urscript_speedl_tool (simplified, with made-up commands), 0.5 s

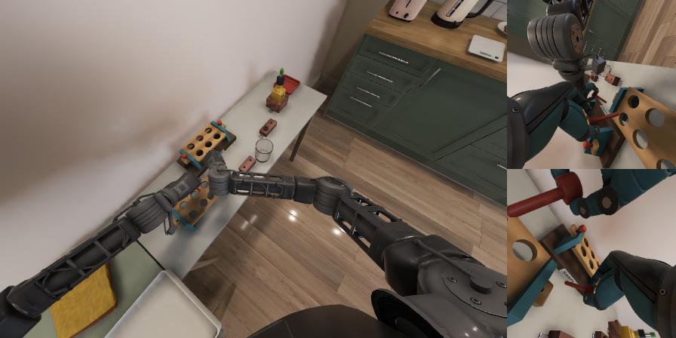R -145 665 354, 26 83 49, -73 -16 66, 7, tips 15 32 124, 15 62 125, 6 45 63, -10 43 56. L -238 612 232, -25 84 49, -78 13 -62, 7, tips 15 -31 124, 16 -62 125, 7 -45 63, -10 -42 56. Base. Camera 1654, 0 90 43, 100 0 0

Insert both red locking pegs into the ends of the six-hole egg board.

right: speedl(in_tool([0.047, -0.029, -0.083, -0.22, -0.76, -0.47]), a=5)
right: rq_move(255)
right: set_thumb([0.000, 0.000, 0.000])
right: set_index([0.000, 0.000, 0.000])
right: set_middle([0.000, 0.000, 0.000])
right: set_ring([0.000, 0.000, 0.000])
left: speedl(in_tool([0.049, 0.177, -0.044, 0.16, -0.67, 0.32]), a=5)
left: rq_move(255)
left: set_thumb([0.000, 0.000, 0.000])
left: set_index([0.000, 0.000, 0.000])
left: set_middle([0.000, 0.000, 0.000])
left: set_ring([0.000, 0.000, 0.000])
set_base([0.000, 0.000, 0.000])
